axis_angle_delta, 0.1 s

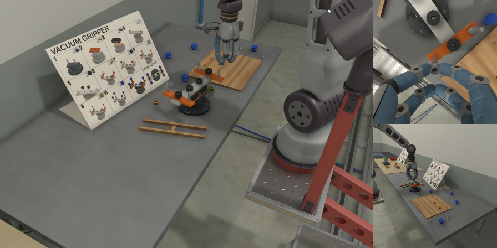R 635 -171 175, 0 0 -100, 71 -71 0, 8, tips 19 -12 146, 18 13 146, -18 6 145, -18 -6 145. Base. Camera 270 809 750, 36 -67 -65, -88 -47 0

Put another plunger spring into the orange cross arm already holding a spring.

position: 0.1 0.1 -0.5; rotation: 0.98 -0.21 -0.04 0.1; gripper: 0.0; thumb: 0.0 0.8 -0.4; index: 0.0 -1.2 -0.6; middle: 0.0 -1.1 -0.5; ring: 0.0 1.1 -0.5
base: 0.0 0.0 0.0
